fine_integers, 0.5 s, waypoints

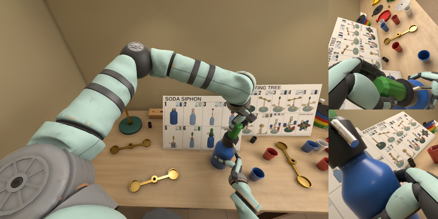R 499 14 90, 44 87 -23, 89 -45 -1, 76, tips 14 -4 104, 19 84 104, 5 84 106. L 501 14 262, -17 10 -98, -83 53 20, 26, tips 13 -20 104, 18 -60 105, 4 -57 105. Base. Head 34 38. Camera 96 49 646, 61 44 -66, 56 -83 -4
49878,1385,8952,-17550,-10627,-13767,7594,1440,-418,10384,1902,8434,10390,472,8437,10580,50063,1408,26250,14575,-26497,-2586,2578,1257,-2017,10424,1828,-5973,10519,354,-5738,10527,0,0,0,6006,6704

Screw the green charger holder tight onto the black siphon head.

49879,1333,8708,-17603,-10643,-13723,6125,1485,4576,9593,1757,5830,10490,450,5862,10292,50177,1229,26178,-1550,-31204,-3228,950,1657,-5217,9024,1728,-3673,9719,354,-4438,10027,-12,8,7,6003,6704
